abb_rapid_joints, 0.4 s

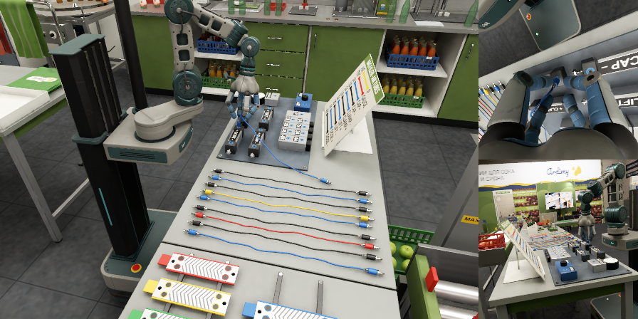R joints -50 31 -8 135 22 61 -19, 379 122 948, -10 -23 -97, 93 31 -17, 34, tips 0 -27 158, 27 0 158, 0 26 158, -27 0 158. Torso joints 566. Base. Camera 572 -1043 1584, -14 80 -59, 99 17 -1
MoveAbsJ [-49.9,30.7,-8.4,135.5,22.0,61.2,-18.6], vmax, fine, tool0;
g_MoveTo 34.3;
Set_thumb [0.0,-26.9,157.7];
Set_index [26.6,0.0,157.5];
Set_middle [0.0,26.5,157.7];
Set_ring [-26.8,0.0,157.6];
Set_torso [565.6];
Set_base [0.0,0.0,0.0];

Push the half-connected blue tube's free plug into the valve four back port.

MoveAbsJ [-43.2,36.1,-10.0,120.7,14.5,73.0,-9.3], vmax, fine, tool0;
Set_thumb [0.0,-27.0,157.7];
Set_index [26.9,0.0,157.5];
Set_middle [0.0,26.9,157.6];
Set_ring [-27.1,0.0,157.6];
Set_base [0.1,0.0,0.0];
